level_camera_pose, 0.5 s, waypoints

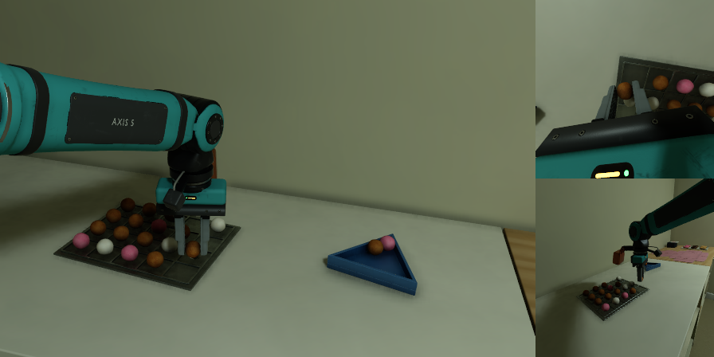R -106 499 781, 0 100 0, -100 0 -5, 27. Camera 558, 2 42 91, 100 -5 0
R473625445500600500400500495027

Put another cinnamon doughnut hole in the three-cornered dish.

R527620453500600500406500467027
